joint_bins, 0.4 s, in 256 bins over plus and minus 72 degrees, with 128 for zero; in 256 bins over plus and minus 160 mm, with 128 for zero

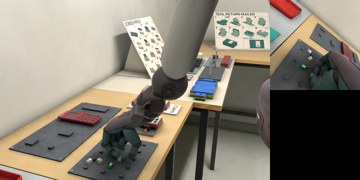R joints -44 45 -22 126 15 -21 21, 453 131 3, 0 0 -100, 100 -7 0, 0, tips 18 34 107, 19 53 107, 7 43 72, -10 40 64, -21 40 58. Torso joints 684. Base. Camera 195 695 385, 35 -88 -31, -93 -37 1

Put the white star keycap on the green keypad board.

151 110 134 137 107 131 126 0 128 129 128 128 127 129 128 128 124 128 128 124 128 128 126 128 128 128 128
